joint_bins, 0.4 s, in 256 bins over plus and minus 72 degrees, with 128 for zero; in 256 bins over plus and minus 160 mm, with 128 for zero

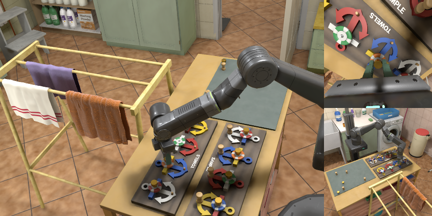R joints -32 68 45 0 67 168, 686 308 67, 0 0 -100, -69 72 0, 24. Torso joints 537. Base. Camera 199 1127 1109, 39 -67 -64, -90 -41 -12

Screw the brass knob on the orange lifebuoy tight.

128 128 128 128 128 131 90 128 128 128 128
